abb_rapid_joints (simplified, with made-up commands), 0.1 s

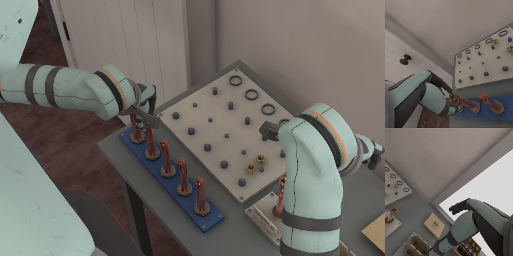R joints 31 13 -18 121 62 -142 86, 449 -130 269, 0 0 -100, 100 0 0, 81, tips 13 -10 103, 18 89 104, 3 90 105. L joints 10 45 -39 129 45 -123 127, 347 257 120, 0 0 -100, -82 -57 0, 15, tips 13 -20 104, 13 -59 105, 5 -36 62. Torso joints 376. Base. Camera 2 -404 998, 35 52 -78, 79 -61 -4
T_ROB_R: MoveAbsJ [31.0,12.9,-18.1,120.7,62.0,-142.0,85.8], v10, fine, tool0;
T_ROB_R: g_MoveTo 80.6;
T_ROB_R: Set_thumb [12.6,-10.3,103.3];
T_ROB_R: Set_index [17.8,89.0,104.3];
T_ROB_R: Set_middle [3.4,89.6,105.3];
T_ROB_L: MoveAbsJ [10.0,44.9,-38.9,128.5,45.5,-122.9,127.1], v10, fine, tool0;
T_ROB_L: g_MoveTo 15.3;
T_ROB_L: Set_thumb [12.6,-19.6,104.3];
T_ROB_L: Set_index [12.7,-58.8,105.5];
T_ROB_L: Set_middle [5.1,-36.3,62.4];
Set_torso [376.4];
Set_base [0.0,0.0,0.0];

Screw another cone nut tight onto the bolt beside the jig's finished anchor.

T_ROB_L: MoveAbsJ [10.1,44.9,-39.0,128.5,45.5,-122.9,127.0], v10, fine, tool0;
T_ROB_L: g_MoveTo 9.6;
T_ROB_L: Set_thumb [12.6,-24.6,104.4];
T_ROB_L: Set_index [12.7,-52.8,105.5];
T_ROB_L: Set_middle [5.2,-36.5,61.8];
